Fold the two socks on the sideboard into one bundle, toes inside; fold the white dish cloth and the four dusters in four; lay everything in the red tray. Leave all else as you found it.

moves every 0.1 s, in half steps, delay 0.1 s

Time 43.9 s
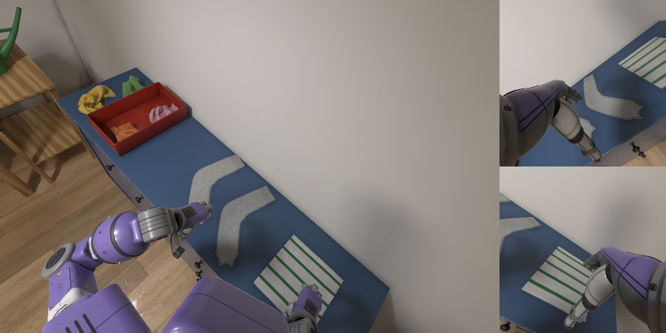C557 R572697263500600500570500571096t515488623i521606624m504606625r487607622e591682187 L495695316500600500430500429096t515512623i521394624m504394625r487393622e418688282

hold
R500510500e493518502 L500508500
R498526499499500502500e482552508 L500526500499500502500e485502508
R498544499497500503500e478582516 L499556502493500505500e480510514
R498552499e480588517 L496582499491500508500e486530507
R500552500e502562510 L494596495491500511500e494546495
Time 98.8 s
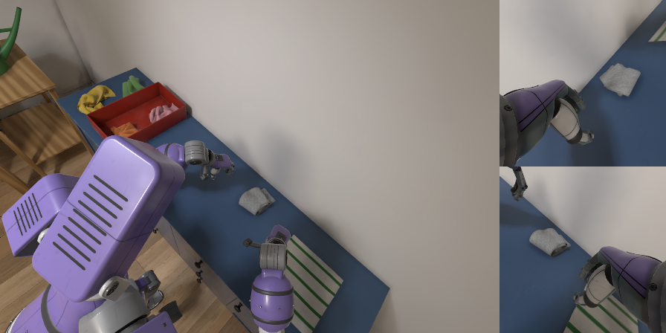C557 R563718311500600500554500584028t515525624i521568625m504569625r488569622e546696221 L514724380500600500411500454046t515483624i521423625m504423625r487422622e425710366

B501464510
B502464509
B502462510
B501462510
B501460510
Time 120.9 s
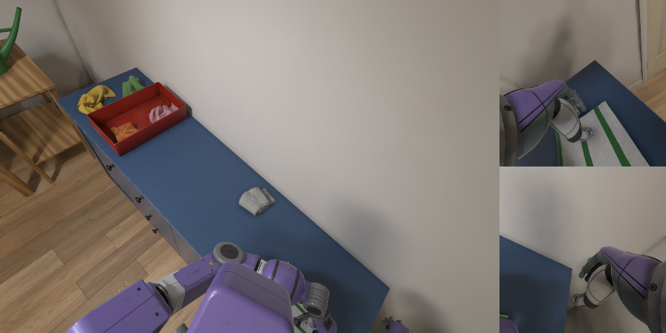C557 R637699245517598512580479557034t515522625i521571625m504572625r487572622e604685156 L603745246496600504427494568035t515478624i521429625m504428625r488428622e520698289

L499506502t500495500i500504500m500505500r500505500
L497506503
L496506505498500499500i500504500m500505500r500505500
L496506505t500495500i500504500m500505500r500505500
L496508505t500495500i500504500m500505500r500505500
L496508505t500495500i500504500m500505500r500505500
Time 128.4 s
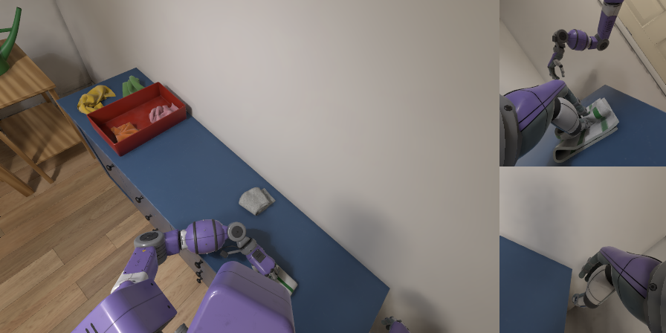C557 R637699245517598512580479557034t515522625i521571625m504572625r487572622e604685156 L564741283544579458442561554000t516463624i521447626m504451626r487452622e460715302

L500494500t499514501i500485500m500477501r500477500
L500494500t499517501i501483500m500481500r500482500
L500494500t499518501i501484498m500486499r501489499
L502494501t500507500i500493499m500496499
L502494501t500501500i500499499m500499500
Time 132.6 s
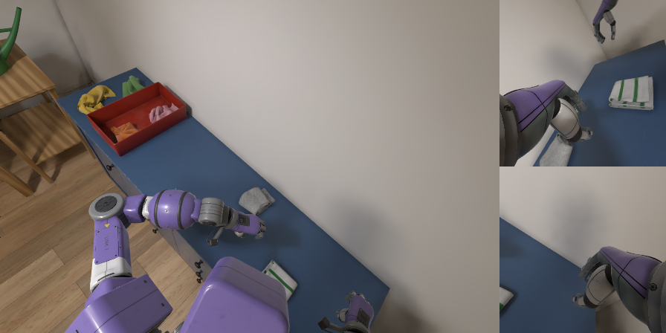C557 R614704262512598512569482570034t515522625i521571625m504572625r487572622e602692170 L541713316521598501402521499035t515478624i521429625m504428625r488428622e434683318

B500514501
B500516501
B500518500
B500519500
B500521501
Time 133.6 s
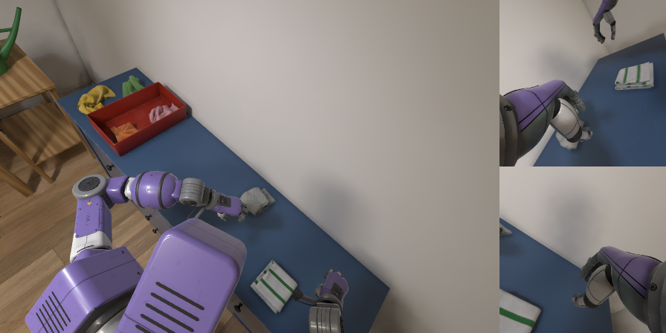C557 R597704279512598513569482570034t515522625i521571625m504572625r487572622e585692188 L524713333521598501402521499035t515478624i521429625m504428625r488428622e416683334

B500531501
B500532501
B500533501
B499534501
B499536501
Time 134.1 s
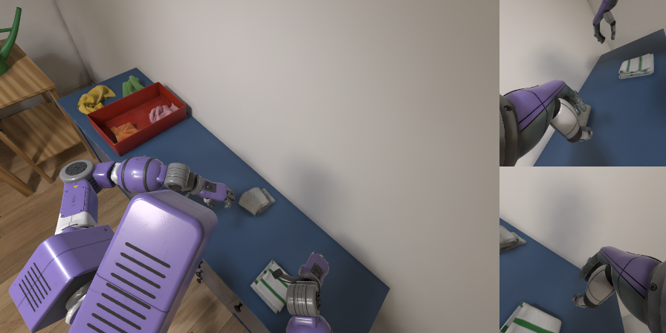C557 R585704291512598513569482570034t515522625i521571625m504572625r487572622e575692198 L512714345521598501402521498035t515478624i521429625m504428625r488428622e406683344

R498500499 B500537501
B500537501
B500538501
B500539501
B500539502
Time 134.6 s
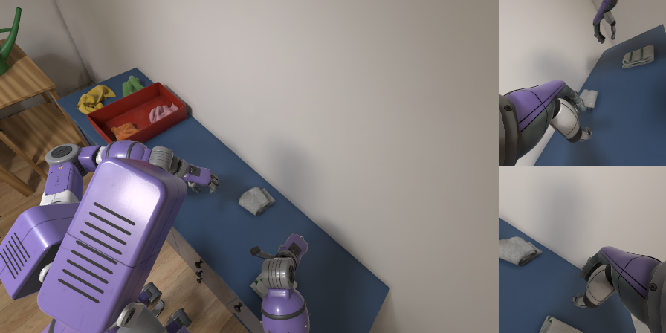C557 R570704305512598513569482571034t515522625i521571625m504572625r487572622e561692212 L497713359521598501402521498035t515478624i521429625m504428625r488428622e391683358

B500539502
B500540501
B500540501
B500540501
B500541501
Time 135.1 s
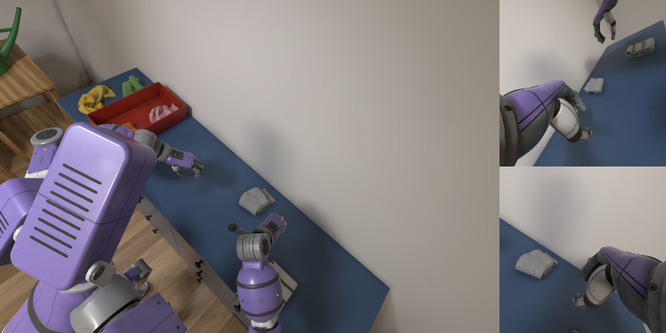C557 R554704321512598513568482571034t515522625i521571625m504572625r487572622e545692228 L480713374521598501402521497035t515478624i521429625m504428625r488428622e375683373

B500541501
B500541502
B500540502
B499539501
B499539501
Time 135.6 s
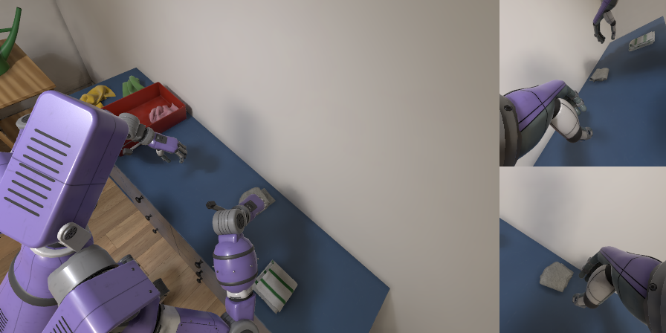C557 R538704337512598513568482571034t515522625i521571625m504572625r487572622e530692244 L464714390521598501402521497035t515478624i521429625m504428625r488428622e358683388

B500539501
B500538501
B500537501
B500536502
B500536502
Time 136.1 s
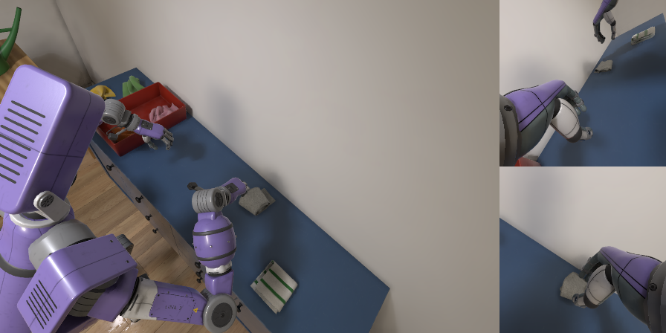C557 R522704351512598513567482572034t515522625i521571625m504572625r487572622e514692258 L448714404521598501402521496035t515478624i521429625m504428625r488428622e342683401

B500534501
L500500500 B500533501
B500532501
B500530501
B500529501
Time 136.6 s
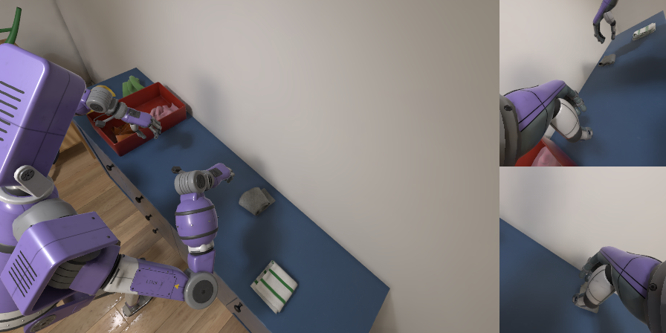C557 R509704364512598513567482572034t515522625i521571625m504572625r487572622e501692272 L434713417521598501402521496035t515478624i521429625m504428625r488428622e328683414

B500528501
B500526500
B500524500
B500522501
B500520501
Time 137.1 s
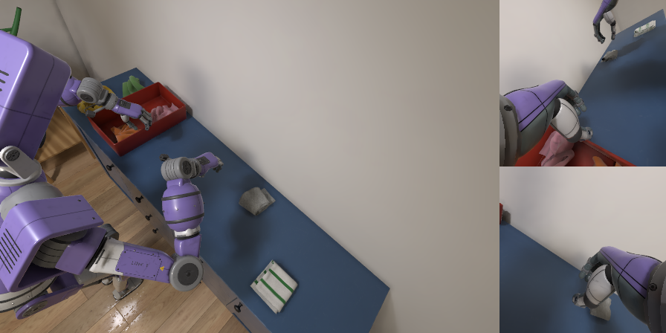C557 R498704374512598513567482572034t515522625i521571625m504572625r487572622e490692282 L423713427521598501402521496035t515478624i521429625m504428625r488428622e317683424

B500518501
B500517501
B500515500
B500513500
B500511500
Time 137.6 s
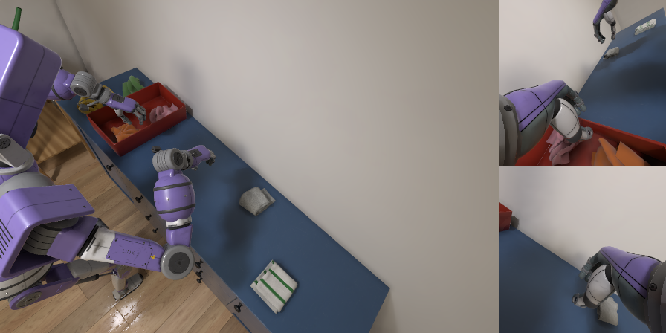C557 R491704382512598513567482572034t515522625i521571625m504572625r487572622e482692290 L416713433521598501402521495035t515478624i521429625m504428625r488428622e309683431

B500509501
B500507500
B500505500
B500503500
hold
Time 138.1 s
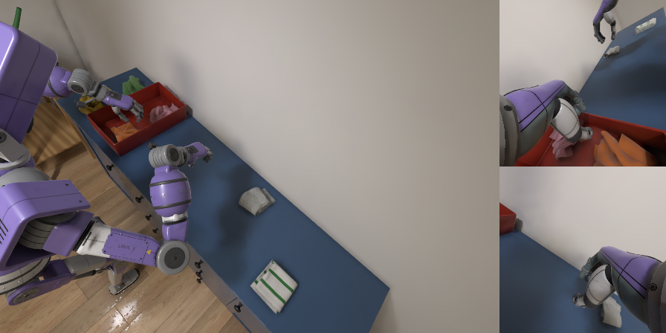C557 R488704384512598513567482572034t515522625i521571625m504572625r487572622e480692292 L413713436521598501402521495035t515478624i521429625m504428625r488428622e306683433

hold
L492518506499488507500
L484538512497478516500
L480548514494474519500
L480546514496472517500
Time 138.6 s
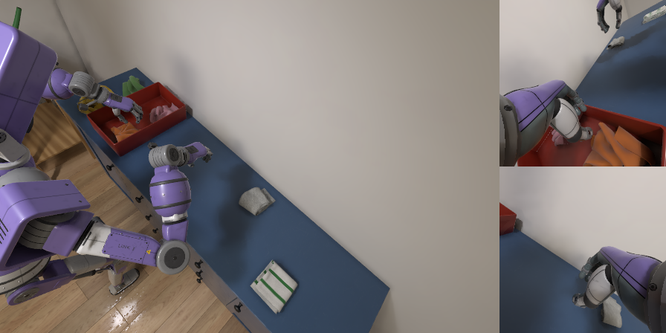C557 R488704384512598513567482572034t515522625i521571625m504572625r487572622e480692292 L411719437513599502402513485035t515478624i521429625m504428625r488428622e306684433

L480546514497472519500
L481544513497476519500
L489536509498486511500
L497530503
L500526500
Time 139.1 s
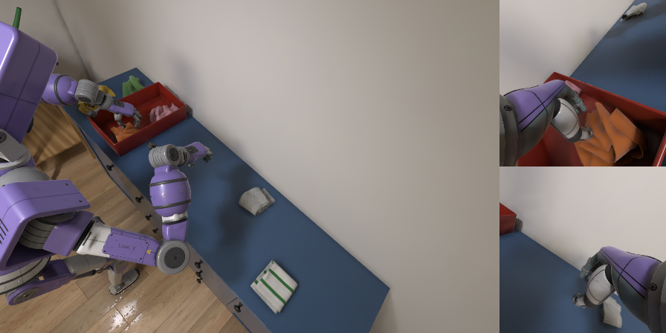C557 R488704384512598513567482572034t515522625i521571625m504572625r487572622e480692292 L406730441500600500406500466035t515478624i521429625m504428625r488428622e308688433

L500526500
L500526500
L498526499
L500526500
L500526500
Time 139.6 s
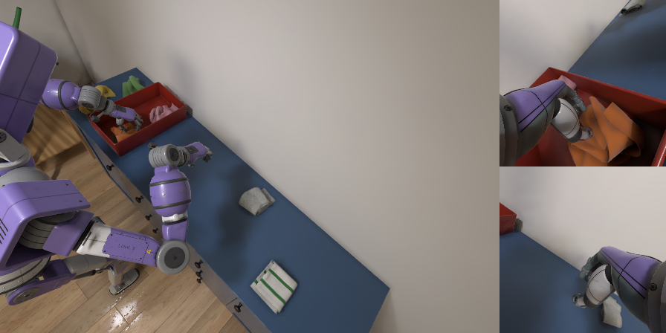C557 R488704384512598513567482572034t515522625i521571625m504572625r487572622e480692292 L406737440500600500406500466035t515478624i521429625m504428625r488428622e308690431

L500528500
L500526500
L500516500
hold
hold
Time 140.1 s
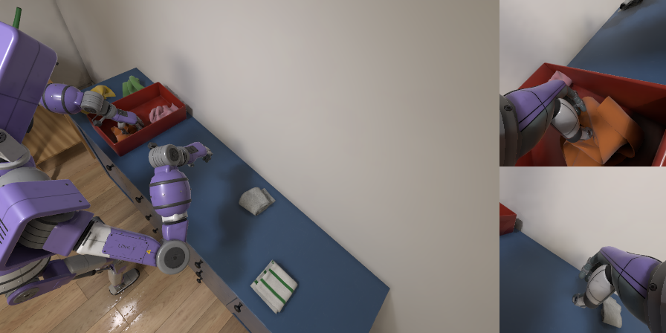C557 R488704384512598513567482572034t515522625i521571625m504572625r487572622e480692292 L406743440500600500406500466034t515478624i521429625m504428625r488428622e308693430

Li500500501
Lt500497500i500502500m500503500r500503500
Lt500495500i500504500m500505500r500505500
Li500505500m500505500
Lt500496500i500504500m500505500r500505500
Lt500496500i500505500m500505500r500505500
Lt500496500i500505500m500505500r500505500
Lt500496500i500505500m500505500r500505500
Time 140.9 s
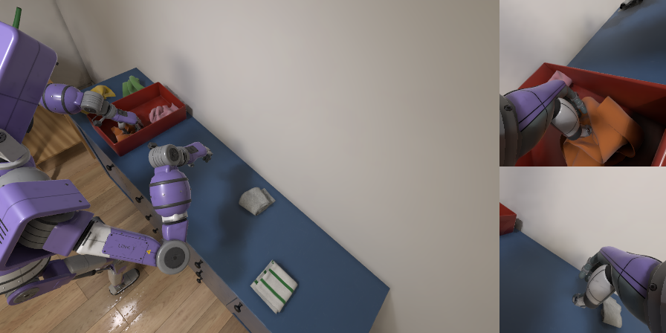C557 R488704384512598513567482572034t515522625i521571625m504572625r487572622e480692292 L406743440500600500406500466022t515472624i521435625m504435625r488435622e308693430

Lt500496500i500505500m500505500r500505500
Lt500496500i500505500m500505500r500505500
Lt500496500i500505500m500506500r500505500
Lt500495500i500505500m500506500r500505500
Lt500495500i500505500m500506499r500505500
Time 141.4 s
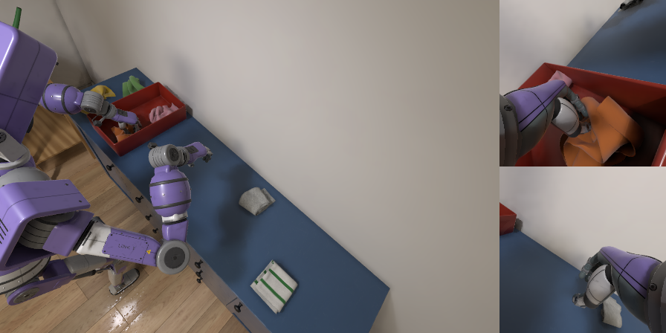C557 R488704384512598513567482572034t515522625i521571625m504572625r487572622e480692292 L406743440500600500406500466010t515467624i521443626m504442626r488443622e308693430

Lt500495500i500506500m500507499r500505500
Lt500494499i500506499m500507499r500505500
Lt500494499i500507498r500505500
Lt500493499m500505499r500504500
Lt501491497m500503498
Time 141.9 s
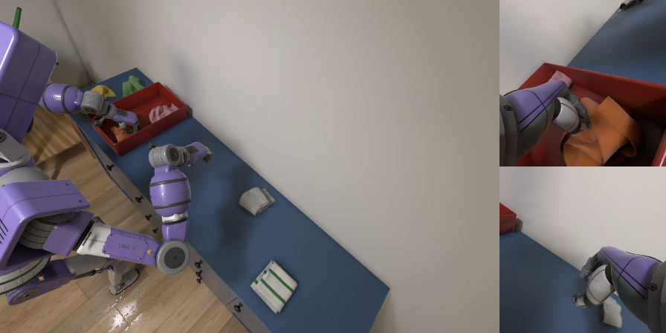C557 R488704384512598513567482572034t515522625i521571625m504572625r487572622e480692292 L406743440500600500406500466000t515464625i522449626m504450626r487451622e308693430

Lt502477491i498513495m501507496
Lt504465483i497520491m502511494
Lt505463481i497522489m502512494
hold
hold
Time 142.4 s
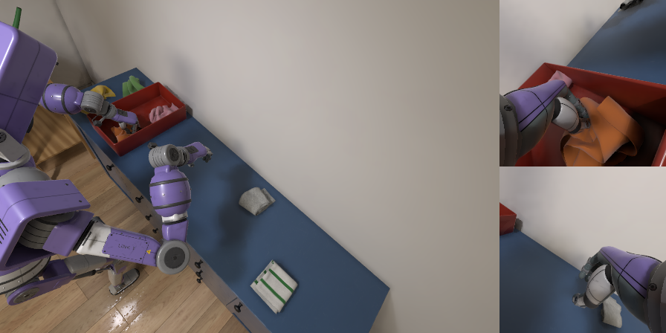C557 R488704384512598513567482572034t515522625i521571625m504572625r487572622e480692292 L406743441500600500406500466000t516463625i522450626m506451626r488453622e308693430

hold
Lm501503498
hold
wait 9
L497480503501500498500
L498458506501502496500
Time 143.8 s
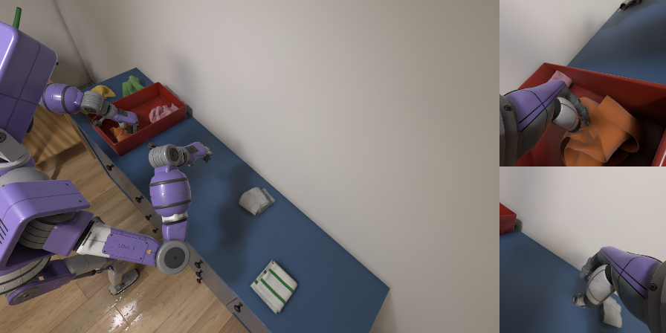C557 R488704384512598513567482572034t515522625i521571625m504572625r487572622e480692292 L406743440500600500406500466000t515458624i522448626m504459622r488453622e308693430

L498450509501502496500
L496450507501502496500
L496450507501504496500
L496450507501504496500
L498450509501502496500t505468483
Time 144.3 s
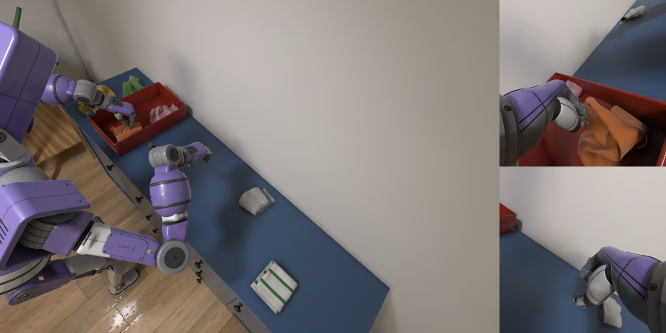C557 R488704384512598513567482572034t515522625i521571625m504572625r487572622e480692292 L405728443505600502405505469000t515458624i522448626m504458622r488453622e305686432

L496452507501502496500
L496450507501502496500
L498450509502504494500
L501446508502506491500e489472504
L505440507502506486500
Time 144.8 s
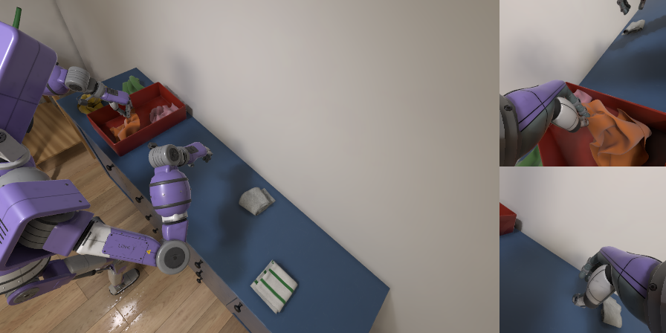C557 R488704384512598513567482572034t515522625i521571625m504572625r487572622e480692292 L404714445510599503405511472000t514458624i522448626m504458622r488453622e302679433

L508438507503508484500
L508436507504508483500
L508438507504508483500
L509438505503508481500
L508440507503508481500
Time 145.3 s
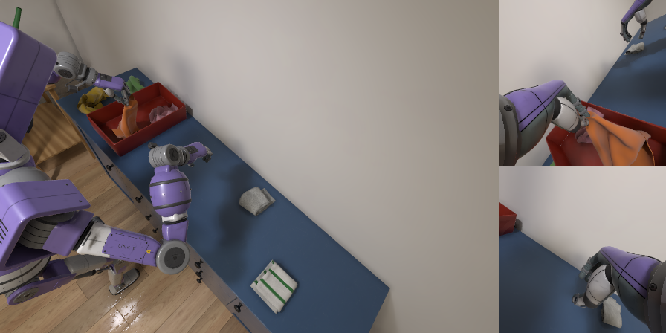C557 R488704384512598513567482572034t515522625i521571625m504572625r487572622e480692292 L407698447524597505406525479000t514458624i522448626m504458622r488453622e300675433

L506442505503506484500
L505464504502504491500
hold
hold
L500500500
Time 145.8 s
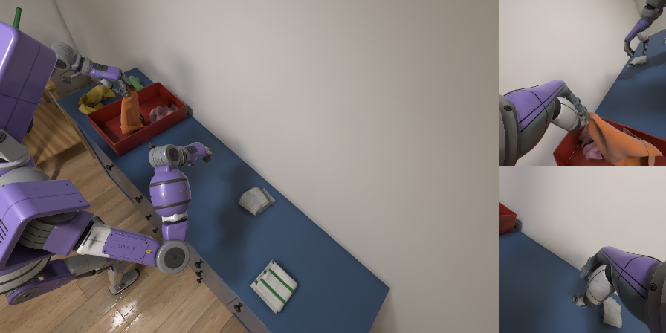C557 R488704384512598513567483572034t515522625i521571625m504572625r487572622e480692292 L408689448533594506407534483000t514458624i522448626m504458622r488453622e299673433

hold
hold
hold
hold
hold
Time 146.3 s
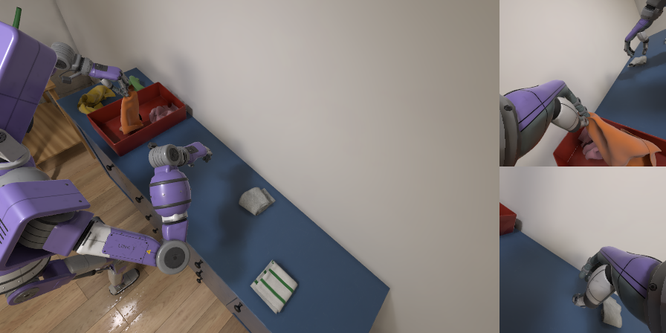C557 R488704384512598513567482572034t515522625i521571625m504572625r487572622e480692292 L408688448533594506407534483000t514458624i522448626m504458622r488453622e299673433

hold
hold
hold
hold
hold
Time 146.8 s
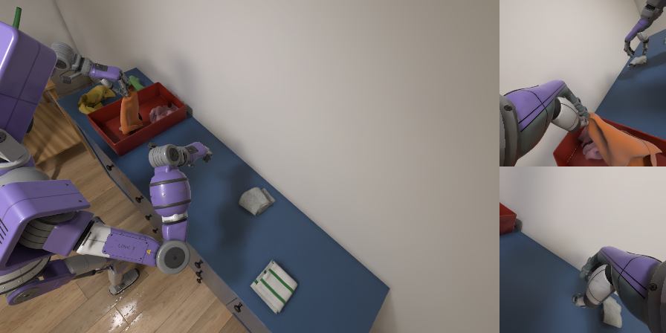C557 R488704384512598513567482572034t515522625i521571625m504572625r487572622e480692292 L408688448533594506407534483000t514458624i522448626m504458622r488453622e299673433

hold
hold
hold
hold
hold
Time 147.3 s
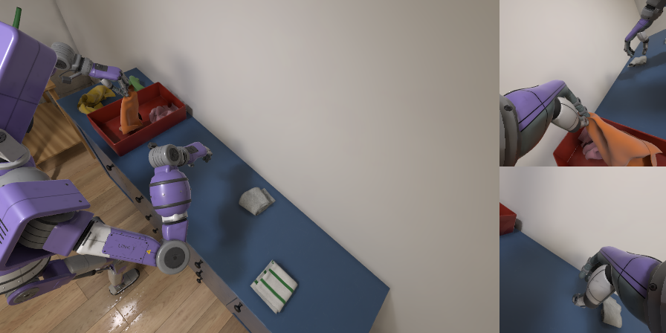C557 R488704384512598513567482572034t515522625i521571625m504572625r487572622e480692292 L408688448533594506407534483000t514458624i522448626m504458622r488453622e299673433

hold
hold
hold
hold
hold
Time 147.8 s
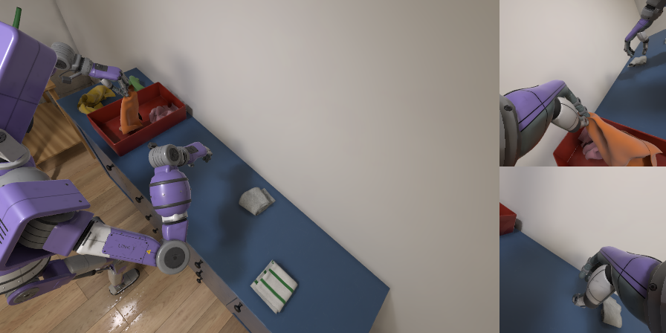C557 R488704384512598513567482572034t515522625i521571625m504572625r487572622e480692292 L408688448533594506407534483000t514458624i522448626m504458622r488453622e299673433

hold
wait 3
Re493516508
Re487530515
R500502497500498500500e485530508 L500494500500500497500
R505504488501490498500e489516482 L506468502502504491500
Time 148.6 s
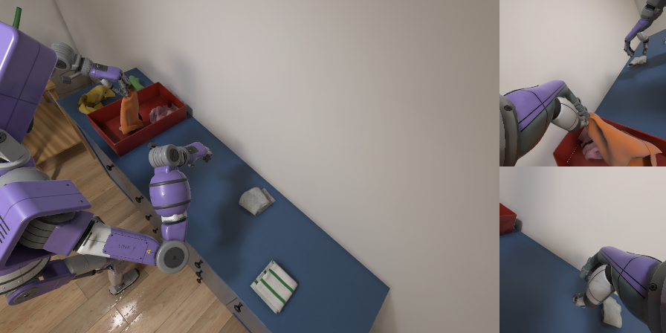C557 R488704384512598513567482572034t515522625i521571625m504572625r487572622e478696294 L408689448533594506407534483000t514458624i522448626m504458622r488453622e299673433

R510504479503482497500e489508458 L512444505502506486500
R514506475505480497500e489500445 L515434507502506483500
R514506475505480497500 L515432510502506483500
R512506476505480497500 L513432509502506483500
R512504476505480497500 L513432509503504481500
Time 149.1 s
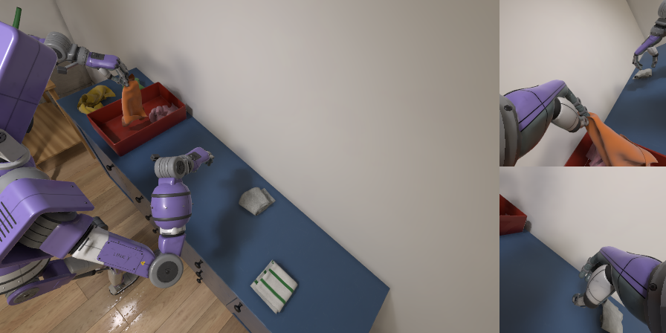C557 R491705378512598518553478582034t515522625i521571625m504572625r487572622e475696280 L412673449546588505412547488000t514458624i522448626m504458622r488453622e303673435

R514506475504480498500 L513434509503504481500
R514508475505478497500 L516434503502506483500
R515508473508478497500 L521436494501506480500e529498512
R516508472510478498500 L527436484501508477500e525500511
R516508469510478498500 L528434480501508477500
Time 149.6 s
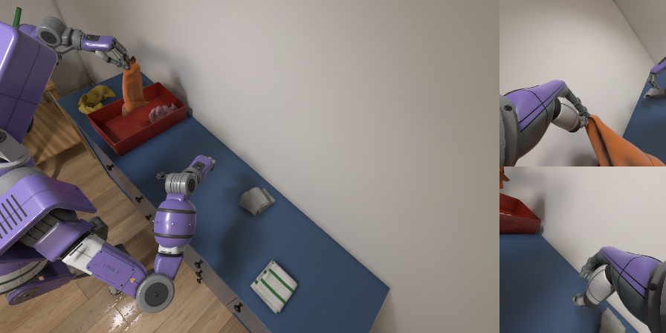C557 R494707372511596525537472589034t515522625i521571625m504572625r487572622e473691268 L417656450560580505420560493000t514458624i522448626m504458622r488453622e308673437

R516508472510478498500 L530434481501506477500
R516508472510478498500 L531432479501506477500t505468483
R516508472510478498500 L532442478500508479500
R514508478510484498500 L539466470501504487500
R509506484508488499500 L547490461
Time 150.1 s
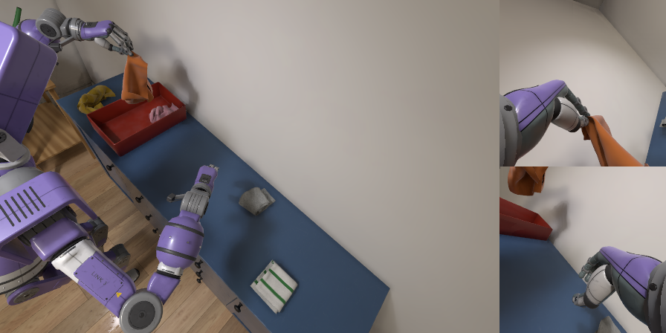C557 R499709364506593537516462591034t515522625i521571625m504572625r487572622e468682255 L427637444576565500435576499000t514457623i522447626m504458622r488453622e321674441

R507506485506490500500 L548500457
R507506485507492498500e488516495 L547500458
R506506487508492499500 L548500457
R507506485507490501500 L548500457
R507506485506490500500 L547500458
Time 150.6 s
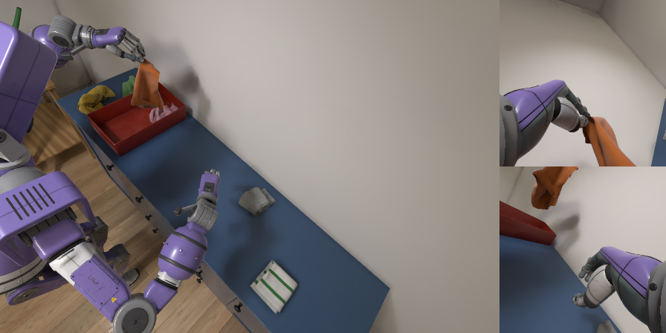C557 R501710361504590544508456590034t515522625i521571625m504572625r487572622e465686254 L439636433576565500435576499000t514457623i522447626m504458622r488453622e332673443

R506504487507492498500 L549500458
R506504487508492499500 L549500458
R506506487507490501500 L547502458
R502506491506492500500 L539510465
R498504496506494500500 L533514468
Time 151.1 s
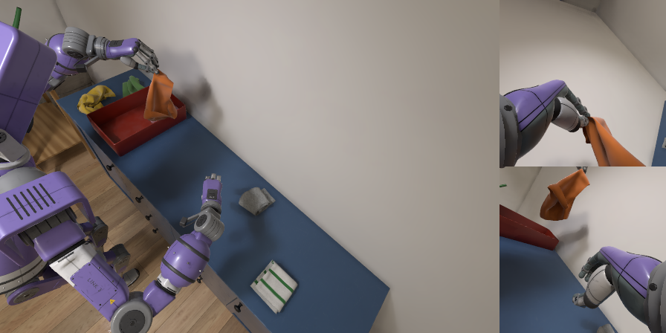C557 R503711357500586550499450586034t515522625i521571625m504572625r487572622e461694255 L453637421576565501435576499000t514457623i522447626m504458622r488453622e349674443

R497504497504496501500 L529518470
R498504496504496501500 L528518471
R497506495504496501500 L529520472
R497506497504496501500 L529518472
R497506497503496500500 L529518470
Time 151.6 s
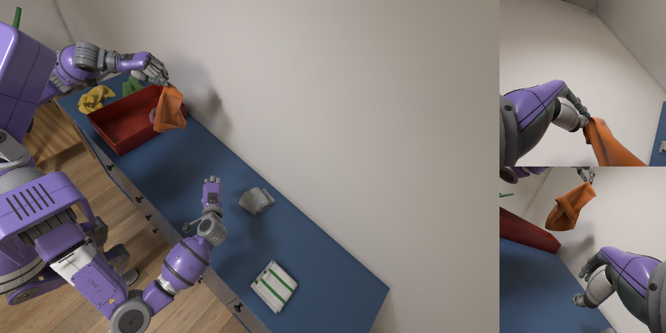C557 R502712357497584554496446584034t515522625i521571625m504572625r487572622e460697256 L460641414576565501435576499000t514457623i522447626m504458622r488453622e357677441

R498504496504494498500 L529518470
R497504495506494500500 L529518470
R497504497504496501500 L527516475
R498504499 L515510486
hold
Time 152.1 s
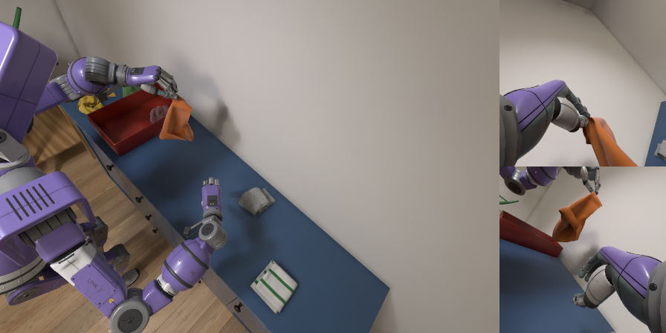C557 R501713356495582557493443582034t515522625i521571625m504572625r487572622e458701257 L468646406576565501435576499000t514457623i522447626m504458622r488453622e365680437

hold
hold
hold
hold
L500500500
